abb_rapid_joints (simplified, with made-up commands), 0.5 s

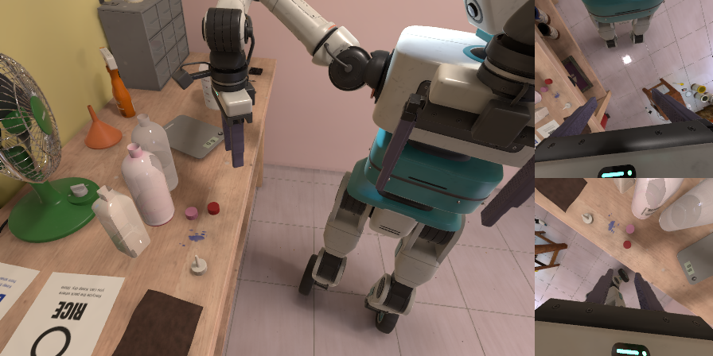R joints 24 120 -17 124 -62 83 -115, 289 -418 186, -1 0 -100, -69 -72 0, 50. L joints 129 4 -91 79 -52 98 -102, 370 -46 315, 0 0 -100, 0 100 0, 128. Torso joints 383. Camera 708 -153 601, -65 -28 -71, -43 90 4
T_ROB_R: MoveAbsJ [23.9,119.9,-16.6,124.1,-61.5,83.4,-114.7], v10, fine, tool0;
T_ROB_R: g_MoveTo 50.2;
T_ROB_L: MoveAbsJ [128.7,3.5,-91.4,79.2,-52.0,97.7,-102.0], v10, fine, tool0;
T_ROB_L: g_MoveTo 128.0;
Set_torso [382.8];

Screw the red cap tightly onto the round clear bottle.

T_ROB_R: MoveAbsJ [6.8,113.2,-20.9,117.0,-74.4,68.5,-81.8], v300, fine, tool0;
T_ROB_L: MoveAbsJ [128.7,3.6,-91.5,79.4,-52.0,97.6,-101.9], v10, fine, tool0;
